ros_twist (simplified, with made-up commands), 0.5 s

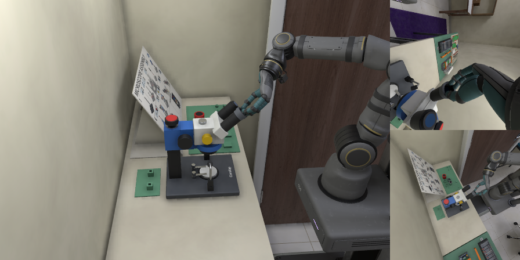R 376 -55 1097, 72 2 -69, -3 100 0, 14, tips 12 26 104, 20 52 105, 5 52 105. Base. Camera 560 763 1597, -4 -82 -57, -100 6 -2

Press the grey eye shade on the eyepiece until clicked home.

twist: {linear: {x: -0.010, y: -0.001, z: 0.011}, angular: {x: 0.00, y: 0.00, z: 0.00}}
gripper: {position: 0.027}
thumb: {thumb_x: 0.001, thumb_y: -0.016, thumb_z: -0.001}
index: {index_x: 0.000, index_y: 0.017, index_z: 0.000}
middle: {middle_x: 0.000, middle_y: 0.014, middle_z: 0.000}
cmd_vel: {linear: {x: 0.000, y: 0.000}, angular: {z: 0.000}}
